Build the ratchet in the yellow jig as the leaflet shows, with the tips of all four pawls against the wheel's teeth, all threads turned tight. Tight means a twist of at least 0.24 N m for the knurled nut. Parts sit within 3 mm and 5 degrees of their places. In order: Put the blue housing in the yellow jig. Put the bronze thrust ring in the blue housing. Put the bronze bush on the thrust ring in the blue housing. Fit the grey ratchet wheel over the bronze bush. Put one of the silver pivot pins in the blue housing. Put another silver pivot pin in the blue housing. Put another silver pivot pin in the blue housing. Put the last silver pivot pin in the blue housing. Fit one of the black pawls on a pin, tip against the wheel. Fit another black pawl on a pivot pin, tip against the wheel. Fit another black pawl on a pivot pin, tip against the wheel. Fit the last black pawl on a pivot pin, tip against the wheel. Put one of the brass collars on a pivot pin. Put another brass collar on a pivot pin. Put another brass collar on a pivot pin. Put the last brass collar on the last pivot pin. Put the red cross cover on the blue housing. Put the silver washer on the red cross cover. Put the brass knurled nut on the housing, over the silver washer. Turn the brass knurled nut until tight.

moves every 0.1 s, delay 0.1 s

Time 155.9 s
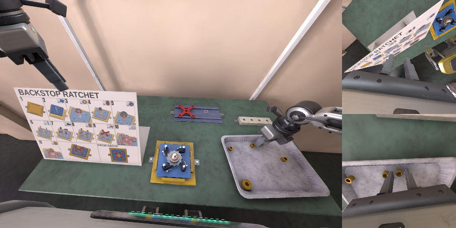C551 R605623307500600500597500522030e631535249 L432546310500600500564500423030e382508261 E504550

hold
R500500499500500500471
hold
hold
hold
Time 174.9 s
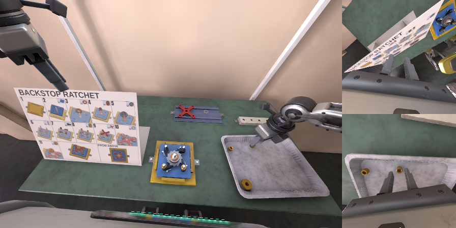C551 R595617306500600500595500531030e631533250 L432546310500600500564500423030e382508261 E504550

R501516499
R501514499500500499500
hold
R500502500
hold
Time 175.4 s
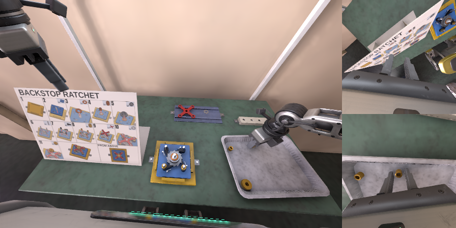C551 R596623306501600500595499530030e630535252 L432546310500600500564500423030e382508261 E504550

R500500500500500500470
hold
hold
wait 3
R499485500
R498470500500499500500
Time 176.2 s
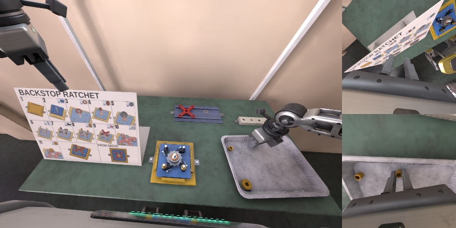C551 R596624306501600500595499530017e630535252 L432546310500600500564500423030e382508261 E504550

R490461499500497500500
R479459498500495500500
R465467496499494500500
R455478495499494500500
R449488495500494500500e489495532
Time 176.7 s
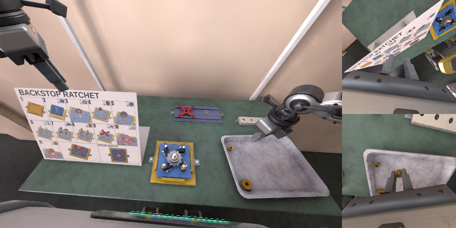C551 R586605305501600500593499537017e631531251 L432546310500600500564500423030e382508261 E504550

R446495495500494500500e485495538
R445499495500494500500
R445500495500494501500
R445500494500494501500
R445500494500494501500
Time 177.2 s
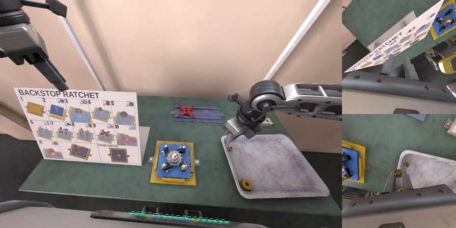C551 R557601302501600500588499547017e621530272 L432546310499600500564500423030e382508261 E504550

R445500495500494500500e461503541
R446501495500494500500e457502538
R447502495500494500500e453502534
R449504495500494501500
R461509496500495501500
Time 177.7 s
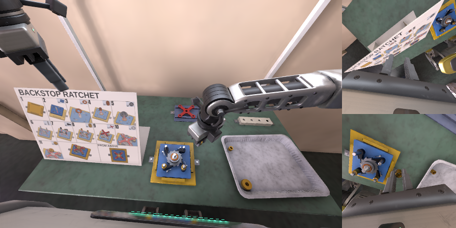C551 R528602298501600500582499557017e597532293 L432546310499600500564501423030e382508261 E504550

R476513497500497500500
R490509499
R497503500500499501500
hold
R501500500
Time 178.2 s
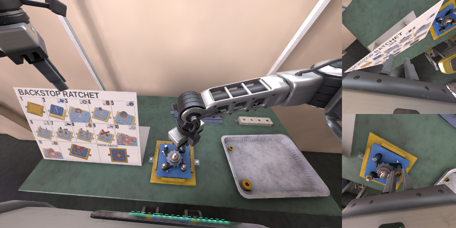C551 R516606297501600500579499561017e586535299 L432546310500600500564500423030e382508261 E504550

hold
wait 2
R500501500
R501503500
R501505500
R501506501
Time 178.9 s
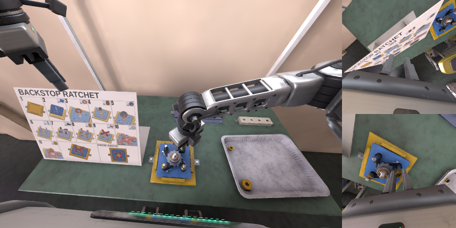C551 R516607297500600500579500561017e586536298 L432546310500600500564500423030e382508261 E504550

R500506501
R500506500
R500505499
R500505499
R500505500
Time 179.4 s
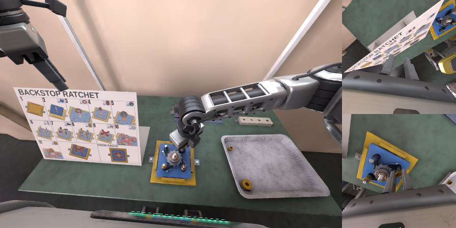C551 R516610297500600500579500561017e586537298 L432546310500600500564500423030e382508261 E504550

R500506500
R500506500
R500505500
R500505500
R500506500
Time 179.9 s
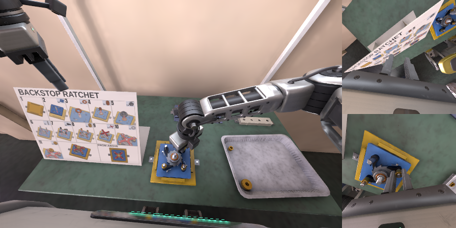C551 R516613297500600500579500561017e586539298 L432546310500600500564500423030e382508261 E504550

R500505500
hold
hold
R500501500500500499510
hold
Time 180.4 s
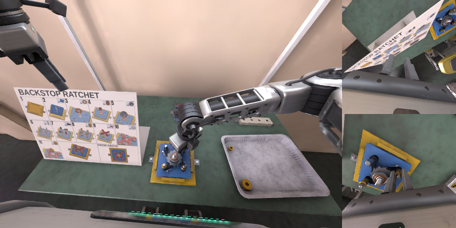C551 R516614297500600500579500561017e585540298 L432546310500600500564500423030e382508261 E504550

hold
hold
R500492500
R500480501
R504473501500498500500
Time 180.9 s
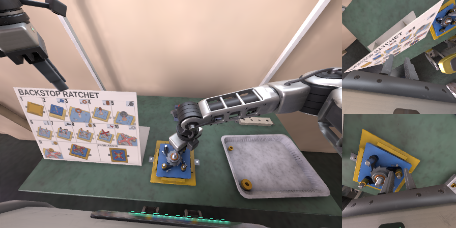C551 R516613297501600500579499561027e585540298 L432546310500600500564500423030e382508261 E504550

R511474501500495500500
R523480502500491500500
R538488503500486500500
R547494504500483501500e543488474
R549498504499482500500
